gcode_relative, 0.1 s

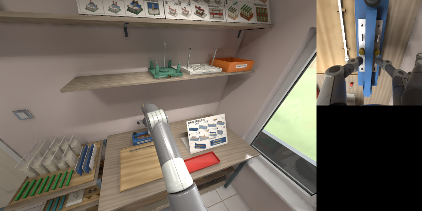R 776 3 111, 0 0 -100, 100 -1 0, 34, tips 0 -30 175, 30 125 157, 0 27 178, -30 123 159. Base. Camera 26 131 886, 81 -25 -53, -29 -96 0

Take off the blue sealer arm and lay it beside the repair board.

G91 G1 X0.0 Y0.0 Z0.0 A0.0 B0.0 C0.0 S29.4
M100 (thumb) 0.0 3.1 0.1
M100 (middle) 0.0 -4.1 0.1
